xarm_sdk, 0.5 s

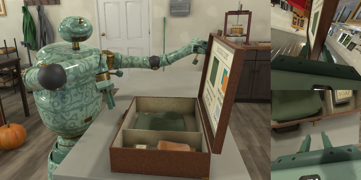R 403 -74 151, 29 -1 -96, 44 -89 14, 36. L 705 339 349, 57 -82 -3, 81 57 -12, 41. Base. Camera 1054 -826 546, -54 78 -31, 83 56 -4
right.set_servo_cartesian([402.8, -73.7, 151.3, 171.4, -14.6, 28.4])
right.set_gripper_position(279)
left.set_servo_cartesian([705.4, 339.3, 348.6, -106.2, 83.1, -161.1])
left.set_gripper_position(314)
base.move(0.0, 0.0, 0.0)

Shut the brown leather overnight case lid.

right.set_servo_cartesian([402.6, -74.0, 151.4, 171.4, -14.6, 28.4])
left.set_servo_cartesian([658.6, 317.5, 356.1, -269.9, 85.0, 32.5])
left.set_gripper_position(311)
base.move(0.0, 0.2, 0.0)
